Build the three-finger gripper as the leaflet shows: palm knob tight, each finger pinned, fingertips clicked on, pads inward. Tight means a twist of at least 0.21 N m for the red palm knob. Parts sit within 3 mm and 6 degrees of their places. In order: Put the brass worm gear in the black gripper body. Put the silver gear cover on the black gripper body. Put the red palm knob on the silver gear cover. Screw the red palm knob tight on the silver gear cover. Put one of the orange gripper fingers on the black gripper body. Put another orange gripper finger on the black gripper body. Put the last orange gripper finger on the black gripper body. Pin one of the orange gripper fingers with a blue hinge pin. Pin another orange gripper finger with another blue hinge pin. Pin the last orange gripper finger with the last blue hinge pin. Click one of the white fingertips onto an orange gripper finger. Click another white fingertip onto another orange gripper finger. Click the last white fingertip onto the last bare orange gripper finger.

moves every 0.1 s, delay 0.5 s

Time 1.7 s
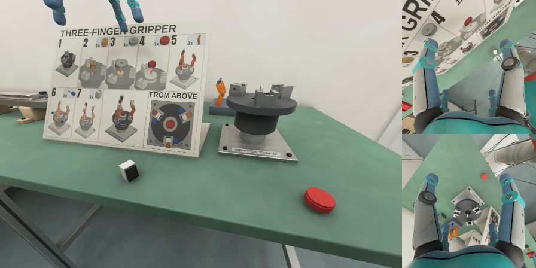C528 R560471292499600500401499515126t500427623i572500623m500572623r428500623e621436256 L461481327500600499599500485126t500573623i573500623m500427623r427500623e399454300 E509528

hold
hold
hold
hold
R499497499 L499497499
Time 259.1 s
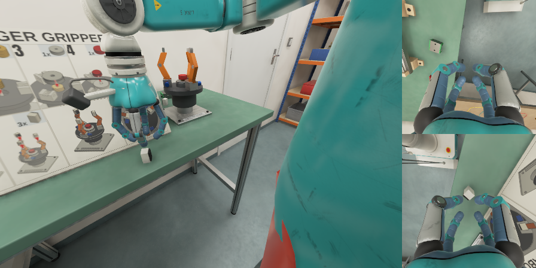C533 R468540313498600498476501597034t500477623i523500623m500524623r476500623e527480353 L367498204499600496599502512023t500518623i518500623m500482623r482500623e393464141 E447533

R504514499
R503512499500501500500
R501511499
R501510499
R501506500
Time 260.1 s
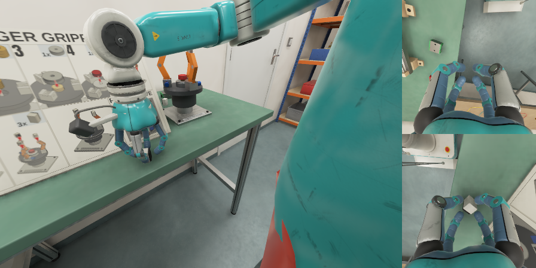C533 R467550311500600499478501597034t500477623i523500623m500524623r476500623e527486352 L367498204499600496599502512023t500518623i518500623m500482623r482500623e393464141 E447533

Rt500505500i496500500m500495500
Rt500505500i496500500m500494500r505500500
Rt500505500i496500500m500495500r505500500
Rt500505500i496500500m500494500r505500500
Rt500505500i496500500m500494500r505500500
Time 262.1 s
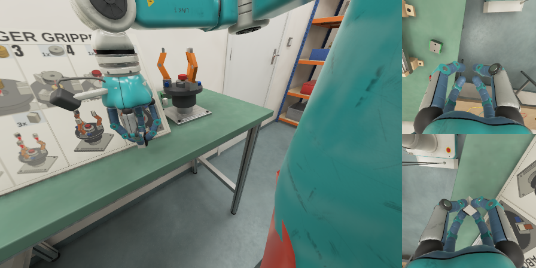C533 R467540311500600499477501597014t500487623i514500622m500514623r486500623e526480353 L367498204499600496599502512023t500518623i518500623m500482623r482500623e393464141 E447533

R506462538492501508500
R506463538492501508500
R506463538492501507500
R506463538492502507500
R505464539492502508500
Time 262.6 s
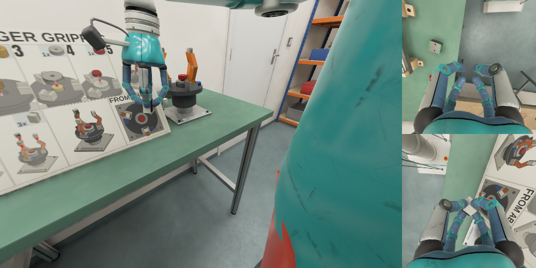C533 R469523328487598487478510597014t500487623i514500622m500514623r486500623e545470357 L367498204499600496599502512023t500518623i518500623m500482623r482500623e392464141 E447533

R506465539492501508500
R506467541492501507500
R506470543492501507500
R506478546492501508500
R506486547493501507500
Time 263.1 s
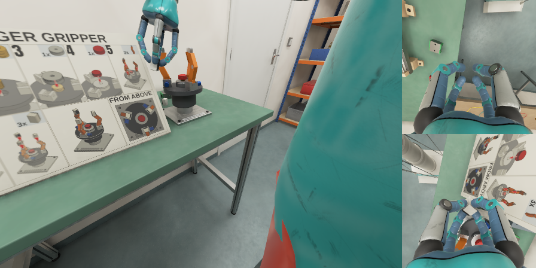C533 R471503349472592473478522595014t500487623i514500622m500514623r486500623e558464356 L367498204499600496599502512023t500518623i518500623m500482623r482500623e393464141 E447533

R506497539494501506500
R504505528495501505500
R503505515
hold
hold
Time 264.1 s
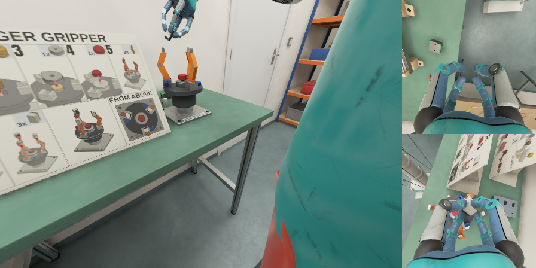C533 R475488384453575454474538589014t500487623i514500622m500514623r486500623e548465357 L367498204499600496599502512023t500518623i518500623m500482623r482500623e393464141 E447533

R496504495
R496502495
R496501495e501498500 Le500501500
R496500495
R497498496502501498500
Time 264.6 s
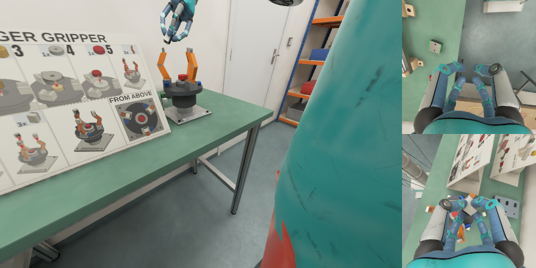C533 R474491383454576454474538589014t500487623i514500622m500514623r486500623e549466357 L367498204499600496599502512023t500518623i518500623m500482623r482500623e393464141 E447533

R497498496505501495500
R497496496510500490500
R497496496513500486500
R497496495514500485500
R497497496515500485500
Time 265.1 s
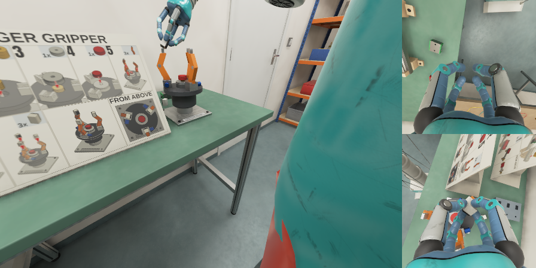C533 R471494381454576454475538589014t500487623i514500622m500514623r487500623e549467357 L367499204499600496599502512023t500518623i518500623m500482623r482500623e392465141 E447533

R497498496515500485500
R497499496515500485500
R497500496515500484500
R497500496514500485500
R499500497508500491500
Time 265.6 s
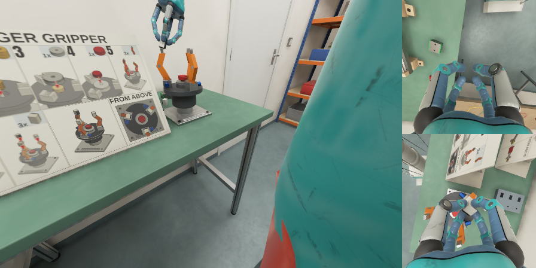C533 R470494379470590470481525595014t500487623i514500622m500514623r487500623e546462357 L367499204499600496599502512023t500518623i518500623m500482623r482500623e393465141 E447533

R500499499
hold
R501499500
hold
hold
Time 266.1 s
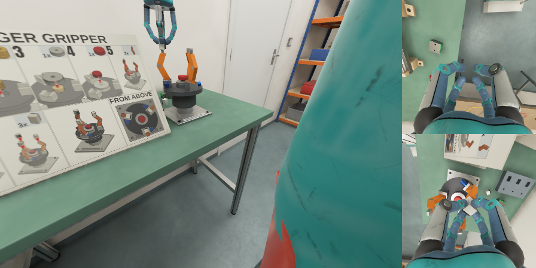C533 R469494378495600494485505599014t500487623i514500622m500514623r487500623e537457355 L367499204499600496599502512023t500518623i518500623m500482623r482500623e392465141 E447533

R501502500
R502504500
R502506500
R502506501
R502507501i478500486m501476486
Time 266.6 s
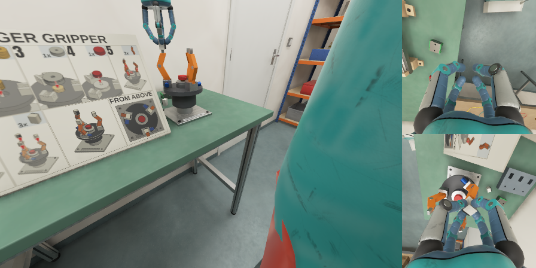C533 R468495378500600499485501599014t500487623i514500622m500514623r487500623e536456355 L367499204499600496599502512023t500518623i518500623m500482623r482500623e392465141 E447533

R501509501
R501508501
hold
hold
R501506500
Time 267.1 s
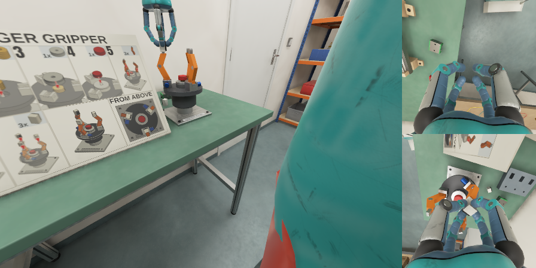C533 R469496378499600499485501599014t500487623i514500622m500514623r487500623e536457355 L367499204499600496599502512023t500518623i518500623m500482623r482500623e392465141 E447533

R501508500
hold
hold
hold
R501505501
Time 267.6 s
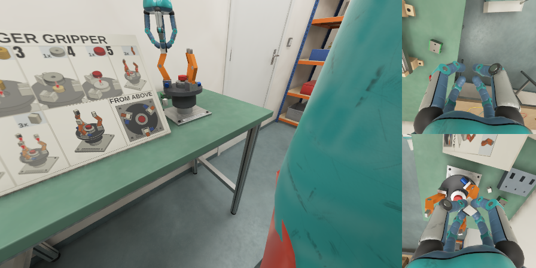C533 R469497378499600499485501599014t500487623i514500622m500514623r487500622e537458356 L367499204499600496599502512023t500518623i518500623m500482623r482500623e392465141 E447533

R501502501
R500499501
R501496500
hold
R501496499
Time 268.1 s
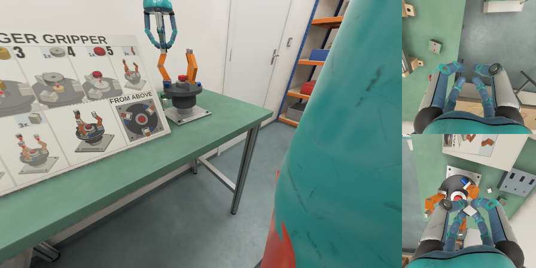C533 R469497378499600499485501599014t500487623i514500622m500514623r487500622e537458356 L367499204499600496599502512023t500518623i518500623m500482623r482500623e392465141 E447533

hold
hold
Rt500512493i483500490m500481489r517500490
Rt500504498i494500497m500493497r506500497
Rt500499500i501500500m500501500r499500500
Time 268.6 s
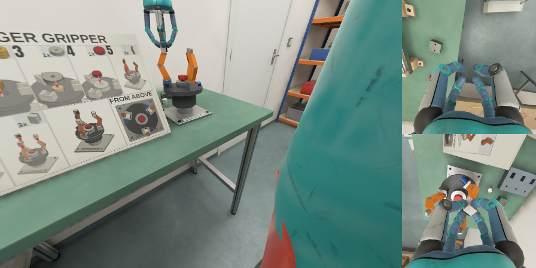C533 R469497378500600499485501599014t500487623i514500622m500514623r487500622e537457355 L367499204499600496599502512023t500518623i518500623m500482623r482500623e393465141 E447533

Rt500498500i502500500m500502500r498500500
Rt500497500i503500500m500503500r497500500
Rt500496500i504500500m500504500r496500500
Rt500495500i506500500m500506500r495500500
Ri504500500m500504499
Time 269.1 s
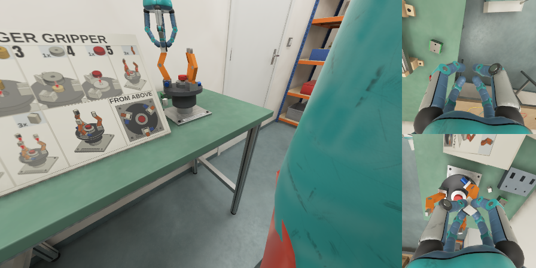C533 R469496378500600499485501599015t500486623i514500622m500514623r486500623e537457355 L367499204499600496599502512023t500518623i518500623m500482623r482500623e392465141 E447533

Rt500497500r497500500
Rm500501500
R501497500
R501490500
R501482499
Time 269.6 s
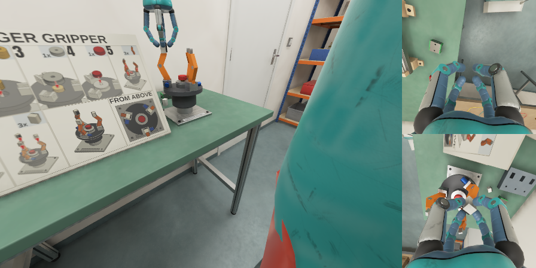C533 R469496378500600499485501599025t500481623i519500623m500519624r481500623e537457355 L367499204499600496599502512023t500518623i518500623m500482623r482500623e392465141 E447533

R500472499
R501466499
R501464499e494478494
R501467499e495477493
R501478500
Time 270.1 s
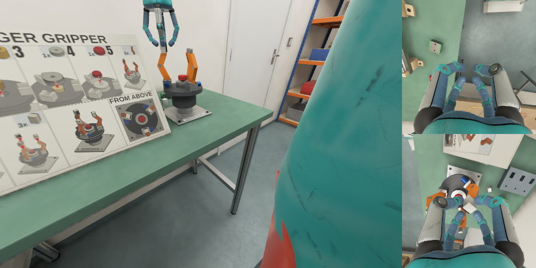C533 R469495379500600499485501599030t500478623i521500623m500522623r479500623e536457355 L367499204499600496599502512023t500518623i518500623m500482623r482500623e392465141 E447533

hold
R501498500
hold
R500498498 L500498498
B500499506
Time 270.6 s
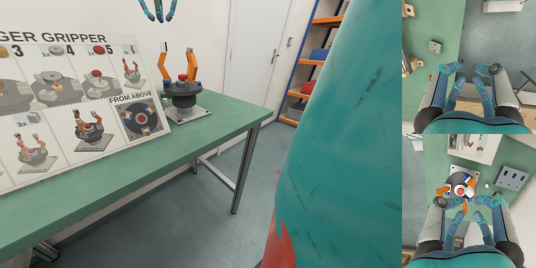C533 R469479379499600499485501599030t500478623i521500623m500522623r479500623e534447353 L367499204499600496599502512023t500518623i518500623m500482623r482500623e392465141 E447533

B499499517
B499499532
R501498498 L502498497 B499500543
R499498499 B499502552
B499503561
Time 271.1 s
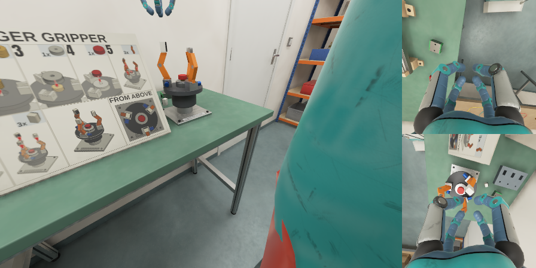C533 R469477378500600499485501599030t500478623i521500623m500522623r479500623e533446352 L367498204499600496599502512023t500518623i518500623m500482623r482500623e392465141 E447533

B499505569
R500499499 L500499498 B499507574
B499509576
R500499499 B499512576
B499515574
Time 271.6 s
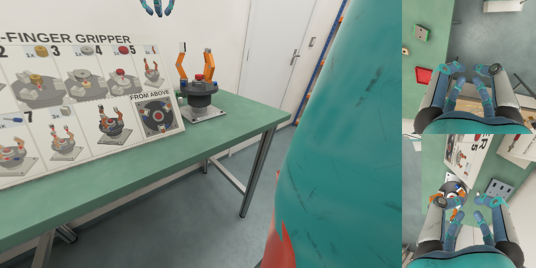C533 R469477378499600499485501599030t500478623i521500623m500522623r479500623e530446353 L367498203498600496599502512023t500518623i518500623m500482623r482500623e394465138 E447533

B500517571
B501520566
B501522555
B500524542
L501497501 B500526532
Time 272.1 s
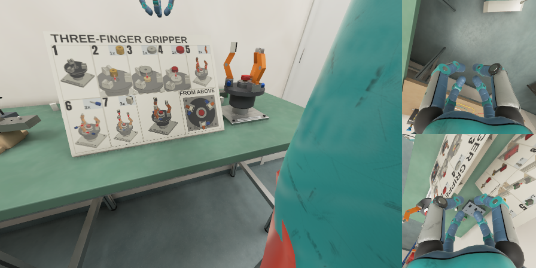C533 R468477378500600499485501599030t500478623i521500623m500522623r479500623e532446352 L367498203498600496599502512023t500518623i518500623m500482623r482500623e393465140 E447533

R503498500 B500528524
B500529512
R502498500 L501499501 B505530508
B516530519
L498500499 B530531521
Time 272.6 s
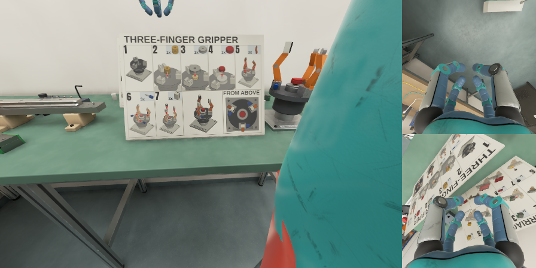C533 R468477378500600499485501599030t500478623i522500623m500522623r479500623e533446352 L367499203499600496599502512023t500518623i518500623m500482623r482500623e393465140 E447533

B541531529
R497501502 B551530538
B558531546
R498498500 L499499499 B560533547
B558533547
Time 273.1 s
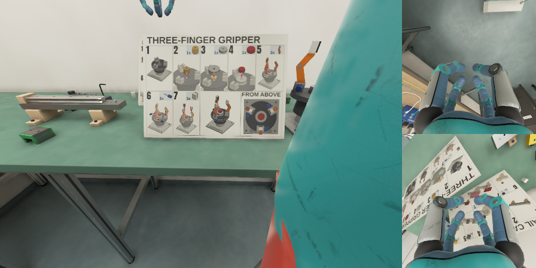C533 R469476378499600499485501599030t500478623i521500623m500522623r478500623e531446353 L367498204498600496599503512023t500518623i518500623m500482623r482500623e391465141 E447533

B553534539
B544536525
R504497498 B531537510
B516538495
R506496497 L504497498
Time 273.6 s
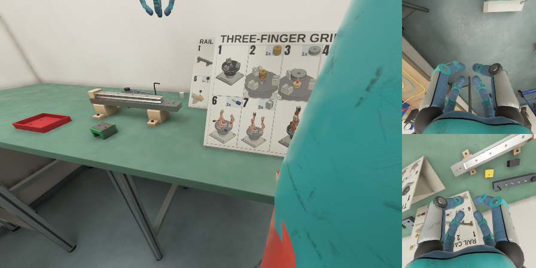C533 R469477378499600499485501599030t500478623i521500623m500522623r478500623e526446355 L367498203498600496599502512023t500518623i518500623m500482623r482500623e392465139 E447533

hold
hold
hold
R498499498
hold
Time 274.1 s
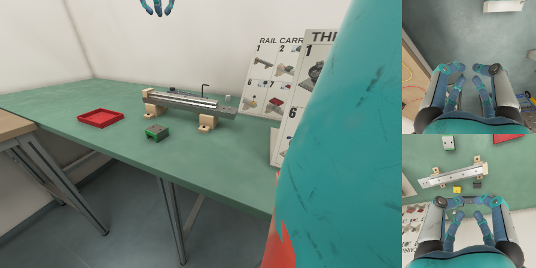C533 R469477378500600498485502599030t500478623i522500623m500522623r478500623e534446351 L367499203499600496599502512023t500518623i518500623m500482623r482500623e394465140 E447533

hold
hold
hold
R502500500500502500500 B500500500
R511510506501510500500
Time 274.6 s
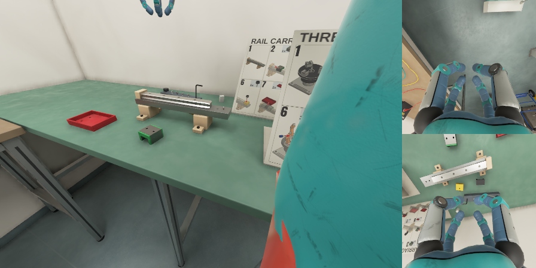C533 R469477378500600499485501599030t500478623i522500623m500522623r478500623e533446352 L367499204499600496599502512023t500518623i518500623m500482623r482500623e393465141 E447533

R519521514501519499500
R522527514501525498500 L502498496
R525527513502527499500
R527530516502528499500
R528531518501528499500 L500500503
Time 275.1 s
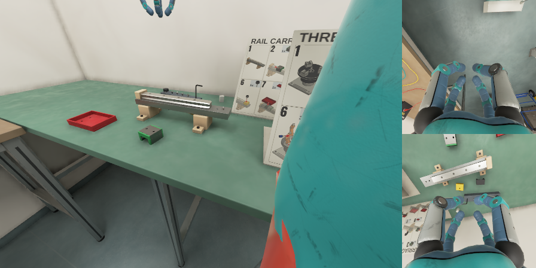C533 R469477378500600499486501599030t500478623i522500623m500522623r479500623e533446353 L367498203498600496599502512023t500518623i518500623m500482623r482500623e392465141 E447533

R528531518502528499500
R528529516503528499500 L500498500
R529528516503528499500
R529529517502528499500
R527530517502528499500 L500499501
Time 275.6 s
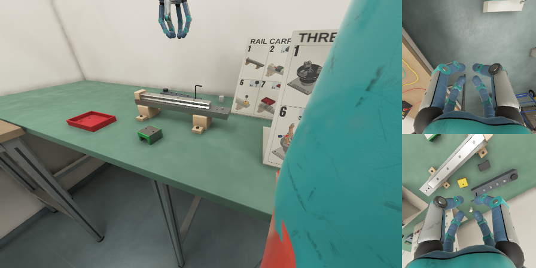C533 R479490385502600501525499597030t500478623i522500623m500522623r478500623e544452355 L367498203498600496599502512023t500518623i518500623m500482623r482500623e393465140 E447533

R526530516503528499500
R527529516504528500500
R528529517504527500500
R527529517503527500500
R527529517503528500500
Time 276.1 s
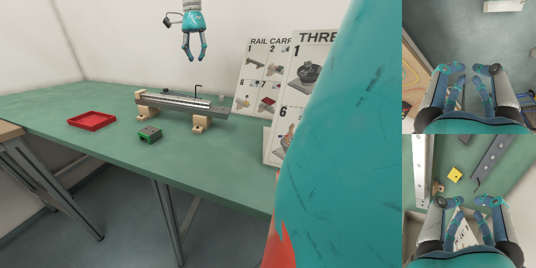C533 R495509396505600502574495567030t500478623i522500623m500522623r478500623e554457356 L367498203499600496599502512023t500518623i518500623m500482623r482500623e392465141 E447533

R527529517504528499500
R526528516504526499500
R522525514504523500500
R518519511503519500500
R511510506502511500500
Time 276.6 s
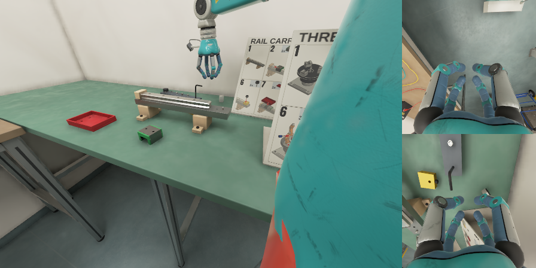C533 R509526406508600504598492520030t500478623i522500623m500522623r478500623e560463356 L367499204499600496599502512023t500518623i518500623m500482623r482500623e392465141 E447533

hold
hold
hold
R501502500499489500500
R502506501499479499500
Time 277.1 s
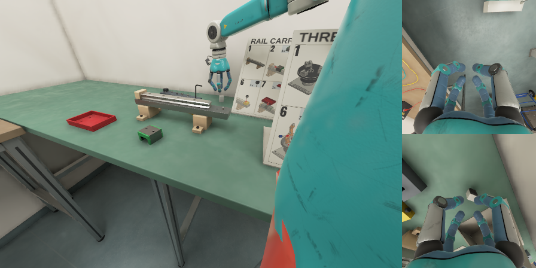C533 R521540414511599505597491477030t500478623i522500623m500522623r478500623e560470356 L367499204499600496599502512023t500518623i518500623m500482623r482500623e393465141 E447533

R502507501498476499500
R501507501498478499500
R501509500499486500500
R502511500500495500500
R501511500
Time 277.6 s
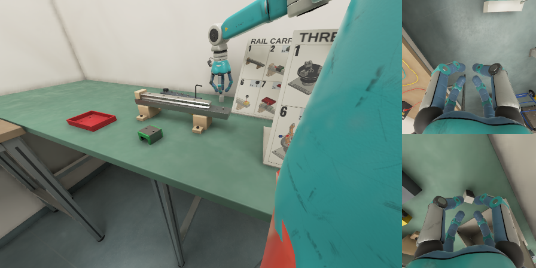C533 R523543415511599506597491477030t500478623i522500623m500522623r478500623e560470356 L367499204499600496599502512023t500518623i518500623m500482623r482500623e393465141 E447533

R501510500
R501506499
hold
hold
hold
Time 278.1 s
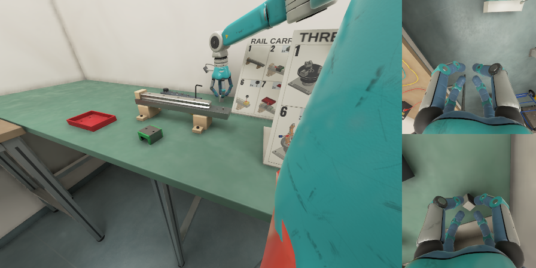C533 R523548415510599507599490507030t500478623i522500623m500522623r478500623e560473356 L367499204499600496599502512023t500518623i518500623m500482623r482500623e393465141 E447533

R500496501t500505500i496500501m500494500r505500500
R500495501
Rt500505500i496500500m500494500
R500497500t500505500i494500500m500494500r505500500
Rt500505500i494500500m500494500r505500500
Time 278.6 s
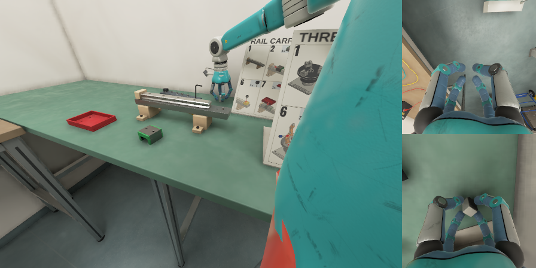C533 R523552415510599507599490507030t500478623i522500623m500522623r478500623e559475356 L367499204499600496599502512023t500518623i518500623m500482623r482500623e392465141 E447533

Rm500496499r505500500
Rt500502499i498500499r501500499
R501497499t500508496i489500494m500487493r510500495
R501489499t500514492i480500488m500479488r518500489
R501479500t500518489i475500484m500473483r524500485
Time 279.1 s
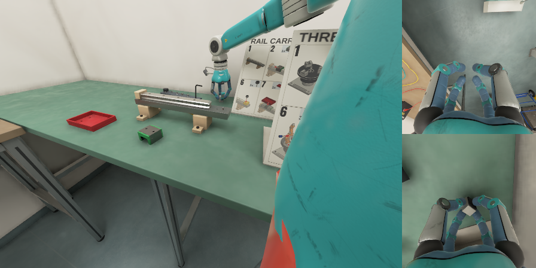C533 R523551416510599507599490507019t500484623i517500623m500516624r483500623e559475356 L367499204499600496599502512023t500518623i518500623m500482623r482500623e393465141 E447533

R500471500m500474484
R500466500m500475484e505481500
R500458499r522500486
R501450499
R501447499
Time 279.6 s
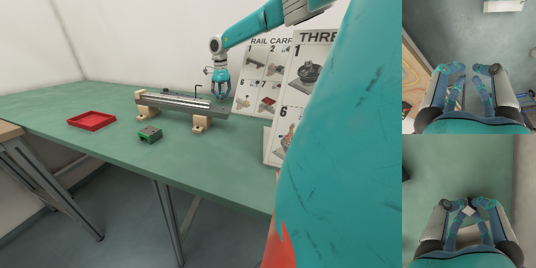C533 R523549416510599507599490507015t500486623i515500623m500514624r486500623e560474356 L367499204499600496599502512023t500518623i518500623m500482623r482500623e393465141 E447533

R500446500 L501498499
R500446500
R501446500
R501446500
R500447499
